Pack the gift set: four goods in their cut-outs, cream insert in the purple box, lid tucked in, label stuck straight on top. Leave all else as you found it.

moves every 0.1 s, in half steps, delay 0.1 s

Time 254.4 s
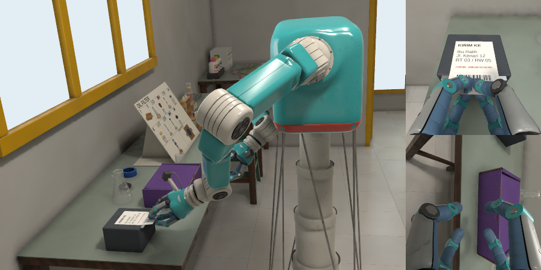C518 R505648603425562477447465577045t500471623i529500623m500529623r471500623e548614688 L456649535415549519481438576001t500506623i508500623m500491622r491500622e508564482

R511500531487500489500t500512500i488500500m500487500r512500500 L502490500
R514500545482500484500t500512500i488500500m500487500r512500500 L504484500
R515500559478500482500t500509500i490500500r510500500e522482582 L502474500
R514496569476502482500t500509496i487500494m500486494r513500494e522472590 L502466500t500492495i487500492m500509495r509501495
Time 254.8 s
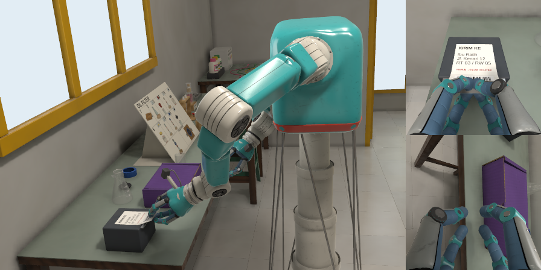C518 R507649611431566470444479580023t500482623i520500624m500519624r481500624e551614697 L455647535415550518481439576000t500506623i507500623m500493622r492500621e508562482

R509490572478504482500t500503500i496500500m500496500r504500500e524468588 L498462500t500493496i489500494m501507496r508501496
R500484570482506484500t500508496i488500494m500487494r512500494e523466578 L494460503r507501496
R490478567485510489500t500516490i477500485m500477484r523500485e518462567 L494452503r507501496
R482472562487510491500t500501499i498500499m500498499r502500499 L496446502r507501496
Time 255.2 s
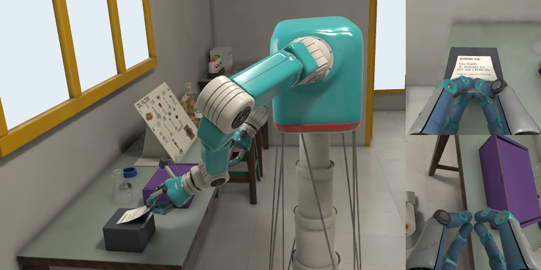C518 R508646627438568462446498584004t500490621i509500620m500507620r492500620e556607716 L455639535415550518480439577000t500506623i507500623m500493621r492500621e508557480

R471466553491512493500t500494504i507500505m500508504r493500505 L498438500r507501496
R460462546493512495500r493500504 L502436502t500493496r507501496
R451458537491512495500e498480520 L513446513r507501496
R446458527491512495500m500502501e495486511 L527460530500500498500r507501496
